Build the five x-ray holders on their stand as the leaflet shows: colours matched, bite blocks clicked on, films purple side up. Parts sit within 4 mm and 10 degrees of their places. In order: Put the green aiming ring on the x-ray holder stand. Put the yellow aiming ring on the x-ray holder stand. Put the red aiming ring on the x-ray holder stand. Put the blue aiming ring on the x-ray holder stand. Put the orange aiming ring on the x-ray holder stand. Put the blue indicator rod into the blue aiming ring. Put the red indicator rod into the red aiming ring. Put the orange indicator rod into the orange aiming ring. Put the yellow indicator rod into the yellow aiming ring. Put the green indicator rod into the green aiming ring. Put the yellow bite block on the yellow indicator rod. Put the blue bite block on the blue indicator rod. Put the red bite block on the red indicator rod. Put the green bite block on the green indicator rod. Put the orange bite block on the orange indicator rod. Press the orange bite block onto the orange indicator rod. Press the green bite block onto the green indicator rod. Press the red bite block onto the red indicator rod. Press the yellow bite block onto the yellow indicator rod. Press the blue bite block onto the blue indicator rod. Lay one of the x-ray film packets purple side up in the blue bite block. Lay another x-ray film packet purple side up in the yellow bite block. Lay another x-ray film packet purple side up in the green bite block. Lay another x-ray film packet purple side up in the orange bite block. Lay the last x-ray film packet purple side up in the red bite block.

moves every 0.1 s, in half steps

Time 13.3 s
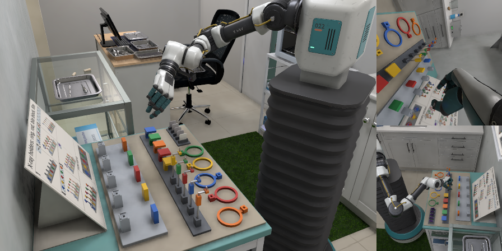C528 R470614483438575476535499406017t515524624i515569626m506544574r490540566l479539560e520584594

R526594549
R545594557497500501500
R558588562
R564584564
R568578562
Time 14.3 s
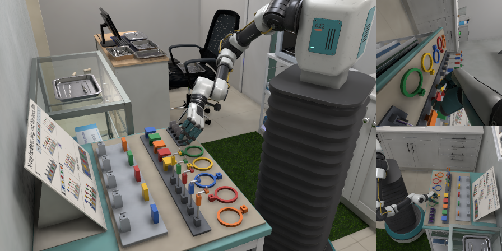C528 R497653505438574475535498406017t515524624i515569626m506544574r490540566l479539560e549595611

R515516521
hold
hold
hold
hold
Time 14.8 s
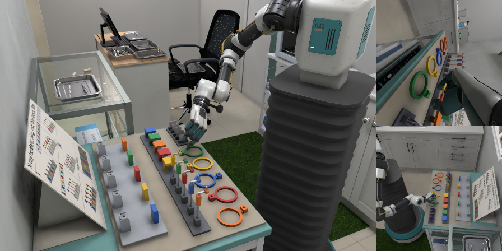C528 R499655507438574474536497407017t515524624i515569626m506544574r490540566l479539560e551595612

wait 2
R497500508
R496502507
R492512502499502502500
R488522497500502504500
R484532495
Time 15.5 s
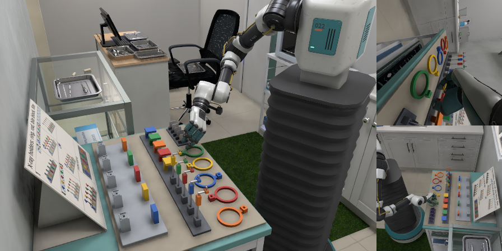C528 R498657506438574474535497406017t515524624i515569626m506544574r490540566l479539560e554599610

R484536495
R485536498
R488528500
R494516501499500502500
hold
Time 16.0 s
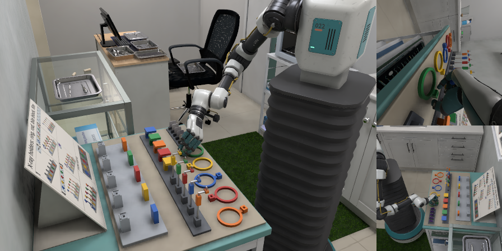C528 R495664504436573475535498406017t515524624i515569626m506544574r490540566l479539560e557606604

R500502504
Rt500505500i500494500
hold
Rt500505500i500494500
Rt500504500i500494500
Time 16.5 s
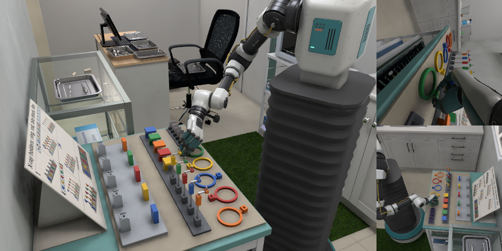C528 R495664504436572474535498406011t515529624i515564626m506544574r490540566l479539560e558606604

Rt500504500i500494500
Rt500504500i501493500
Rt500503499i501495498
Rt501508497i502491496m500500498r500500498l500500498
Rt501514495i502486494m500500497r500500497
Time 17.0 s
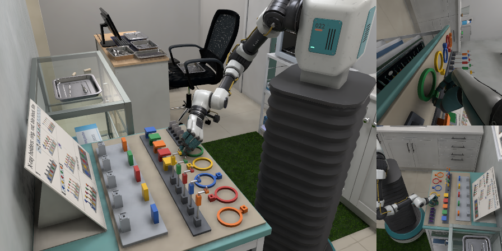C528 R495664504436572474535498406007t515530625i516560626m506544574r490540566l479539559e558606604

Rt501515495m500500497r500500497l501500497
Rm500500497r500500497
Rm500500497r500500497l501501498
Rm500500497r500500497l501501498
Rm500500497r500500497l500500498
Rm500500497l500500498
R503492507m500500497r500501497l500500498
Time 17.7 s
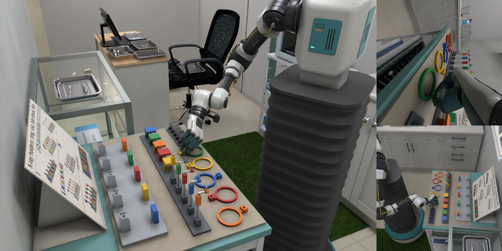C528 R495664504436572474535498406005t515531624i516559625m506544568r490540560l479540554e558606604

R506480509
R510466511t502514496m500500497l500501498
R510460514
R510462514m500501498r500501499
R508470514
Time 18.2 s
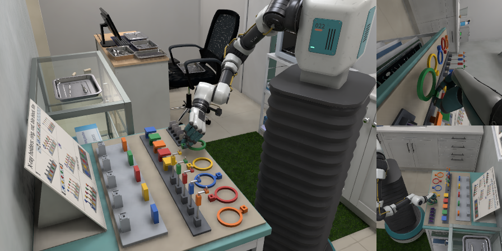C528 R497656505436573474535498406006t515531624i516559625m506544563r490541557l478541551e554599609

R502482511
Rr499501499l500501500
hold
hold
R499500509
R496498507
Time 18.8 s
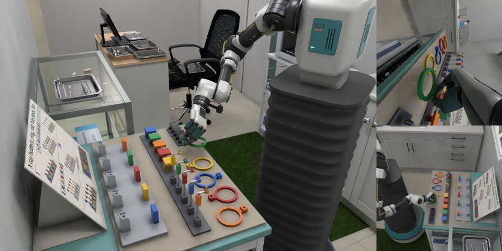C528 R498654506436573474535498406006t515531624i516559625m506545563r490543556l478542551e552597611

R485494502
R465486495
R439478485501500498500
R417472474
R405470466501498498500
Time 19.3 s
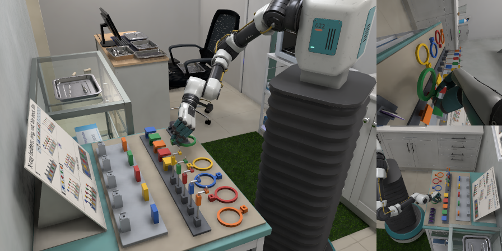C528 R487651501437573475535498406006t515531624i516559625m506545563r490543556l478542551e543595607

R399472462501498498500
R394474461
R394478461501500498500
R393484463
R394490461500498496500
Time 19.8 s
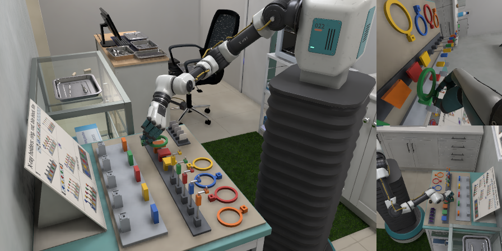C528 R459644490438574475536499407006t515531624i516559625m506545563r490543556l478542551e531602589

R393498460
R393502460501498498500
R397508461
R408512466501498498500
R429512474
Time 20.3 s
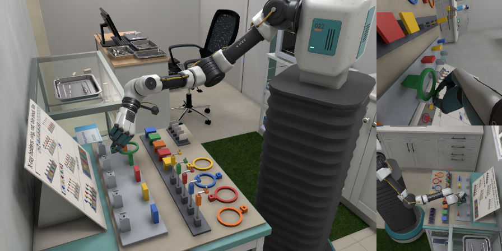C528 R435645480440576474538498407006t515531624i516559625m506545563r490543556l478542551e521605559

R450508485
R474504496
hold
hold
hold
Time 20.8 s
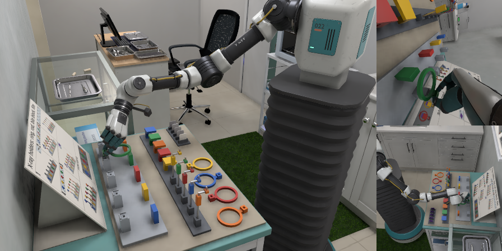C528 R430646478440576475538499407006t515531624i516559625m506545563r490543556l478542551e518602550

hold
hold
hold
hold
hold
hold
R500504504
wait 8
R500512504499500502500
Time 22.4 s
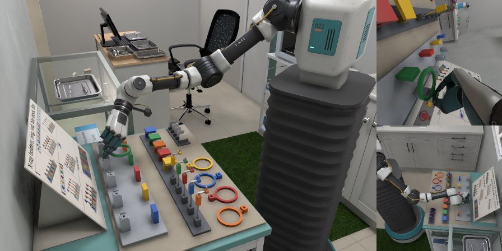C528 R430646478440576475537499407006t515531624i516559625m506545563r490543556l478542551e518602550

R498518506498500503500
R500522507
R500518504
R496514502
R493508500
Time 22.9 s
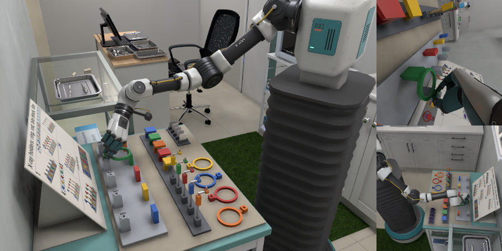C528 R429649478439575474537498407006t515531624i516559625m506545563r490543556l478542551e518603549

R494506501
hold
hold
hold
Rt501507498i501494498
Rt500499500i500499500
